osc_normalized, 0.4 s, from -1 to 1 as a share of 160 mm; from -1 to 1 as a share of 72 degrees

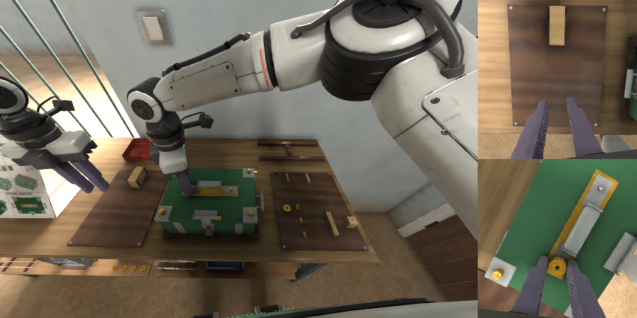R 427 111 932, 0 0 -100, -97 -23 0, 29. L 438 356 952, -1 0 -100, 5 -100 0, 28. Base. Head -6 46. Camera 150 -8 1317, 69 -7 -72, -10 -99 0

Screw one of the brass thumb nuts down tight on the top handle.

[0.001, 0.003, -0.003, 0.002, -0.001, 0.667, 0.54, 0.000, 0.000, 0.000, 0.000, 0.000, 0.000, 0.56, 0.000, 0.000, 0.000, 0.000, 0.000]
